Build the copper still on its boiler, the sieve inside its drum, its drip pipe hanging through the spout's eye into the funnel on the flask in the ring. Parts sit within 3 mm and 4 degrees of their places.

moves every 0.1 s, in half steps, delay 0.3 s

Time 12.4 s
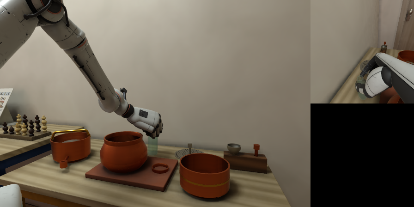C507 R495563483511576565599500484010t522545677i522590678m509561605r486557594l470556584e431452368

Rt501514496i502487496m500500495r500500496l501500496
R499486498t501516496i502486496r500500496
R500466497m500500495r500500496l501501496
R508454488500502500500i502486496m500500496r500500496l501501496
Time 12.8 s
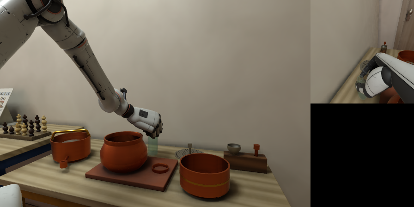C507 R495564483511576565599500484008t522545677i522588678m509562604r486557592l470556583e431452368

R522456471500504500500m500500496r500500496
R539464451500506500500m500500496r499501496l500501497
R553472433500506500500m500500496r499501496l500501497
R559478421500508500500m500500496r500501496l500501497
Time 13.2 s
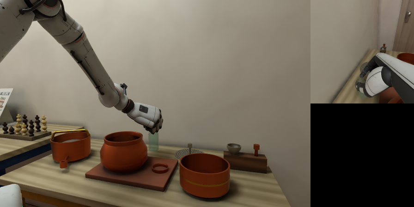C507 R496557481511576564599500483007t522547677i522588678m509562598r486557587l470557578e431449365

R555480413500510500500m500500496r500501497l500501497
R540480408500512500500
R519482402500512500500m500501497r499502498l500501499
R496482400499512498500
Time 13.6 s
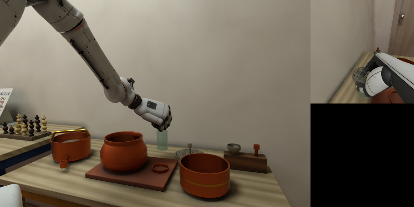C507 R508552467515576564597500478007t522547677i522588678m509562593r486558582l470558574e432444356

R476484402499512498500
R465488406500510500500m500501499r500502499
R461496412498508501500
R469506429498506501500
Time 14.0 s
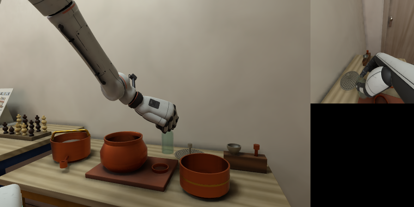C507 R510548444521575562595500469008t521547677i522588678m510563589r486560580l469559573e428436341

R479518454498504501500
R489520478
hold
hold
